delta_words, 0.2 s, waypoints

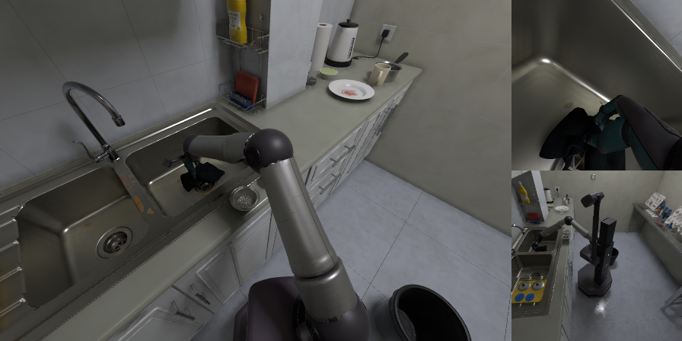R -279 645 563, 6 100 -7, -62 9 78, 3, tips 23 30 126, 21 50 120, 6 45 115, -10 40 66, -21 39 60. Base. Head 2 48. Camera 1335, 0 74 67, 100 0 0

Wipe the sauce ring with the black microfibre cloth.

R left 10 near 50 tipaway 0 close 3t497517496i499492496m499498499r499500500l501500500 B501500500 E498500
